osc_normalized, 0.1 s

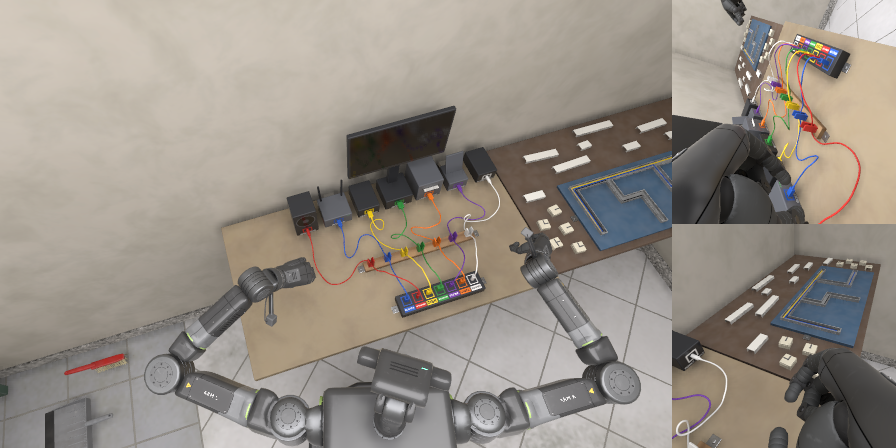R 539 -458 215, 53 29 -80, 44 -90 -3, 14, tips 18 26 107, 18 68 108, 6 43 74, -10 40 66, -22 39 59. L 441 214 225, 46 4 -89, -16 99 -4, 12, tips 15 -28 124, 15 -66 125, 6 -43 74, -10 -41 66, -22 -39 59. Base. Camera -64 73 1461, 48 3 -88, -1 -100 -4

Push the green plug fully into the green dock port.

[-0.003, 0.001, 0.002, 0.000, 0.000, 0.000, 0.69, 0.000, 0.000, 0.000, 0.000, 0.000, 0.000, 0.000, 0.000, 0.000, 0.000, 0.000, 0.000, 0.000, 0.000, 0.000, -0.003, 0.001, 0.001, 0.000, 0.000, 0.000, 0.75, 0.000, 0.000, 0.000, 0.000, 0.000, 0.000, 0.000, 0.000, 0.000, 0.000, 0.000, 0.000, 0.000, 0.000, 0.000, -0.021, -0.039, -0.029]
